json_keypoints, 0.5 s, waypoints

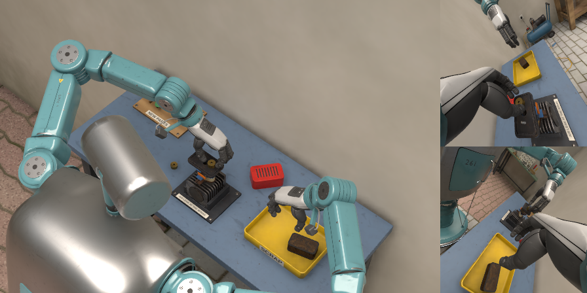R 438 -227 183, 0 1 -100, -1 100 1, 53, tips 15 13 125, 21 81 125, 4 80 126. L 454 31 179, 0 1 -100, -38 92 1, 26, tips 15 -26 124, 21 -67 125, 4 -68 126. Base. Camera -411 -739 1680, 48 41 -78, 66 -75 1
{"right": {"points": [438.0, -228.1, 302.8, 438.3, -263.9, 182.6, 437.9, -191.0, 183.0], "thumb": [14.9, 12.6, 124.5], "index": [20.7, 80.6, 125.5], "middle": [3.7, 80.5, 125.6]}, "left": {"points": [453.9, 29.9, 299.3, 445.1, 52.0, 179.5, 462.7, 9.5, 179.2], "thumb": [15.3, -26.3, 124.5], "index": [21.3, -67.1, 125.3], "middle": [4.3, -67.7, 125.6]}, "base": [0.0, 0.0, 0.000]}

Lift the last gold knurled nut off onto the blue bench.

{"right": {"points": [438.3, -228.1, 302.9, 438.5, -264.2, 182.7, 438.1, -190.9, 183.1], "thumb": [15.0, 12.4, 124.5], "index": [20.6, 80.8, 125.5], "middle": [3.7, 80.6, 125.6]}, "left": {"points": [453.6, 33.1, 298.4, 467.5, 52.0, 178.5, 439.7, 15.4, 178.3], "thumb": [15.0, -25.8, 124.4], "index": [21.3, -66.7, 125.3], "middle": [4.2, -68.0, 124.9]}, "base": [0.0, 0.2, 0.000]}
